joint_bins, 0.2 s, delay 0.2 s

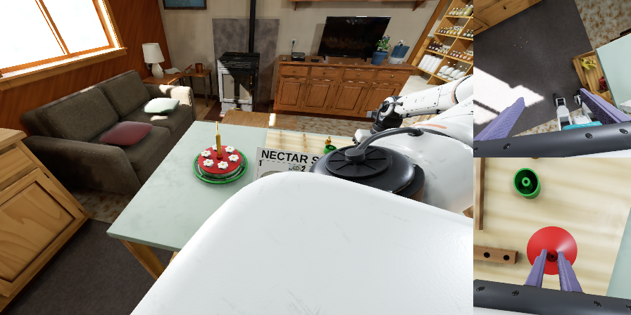R joints 64 133 -112 74 -58 58 1, -73 -737 44, 0 -1 -100, -96 -27 1, 25. L joints 145 24 -124 74 -42 99 -141, 464 177 409, 0 0 -100, 0 -100 0, 128. Torso joints 398. Base. Head -62 40. Camera 110 -75 527, 36 -68 -64, -88 -47 0

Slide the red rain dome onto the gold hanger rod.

113 136 147 133 132 140 129 0 128 128 128 128 128 128 128 255 128 128 128 128 128 128
